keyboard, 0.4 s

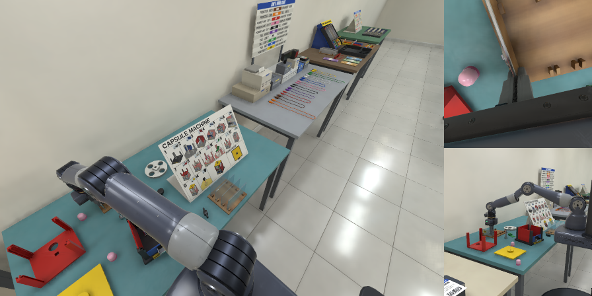R -563 760 420, 1 100 0, 67 0 75, 3. Base. Camera 1560, 0 70 72, 100 0 0

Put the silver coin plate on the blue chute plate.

> d1 r25 s3 q1 x3
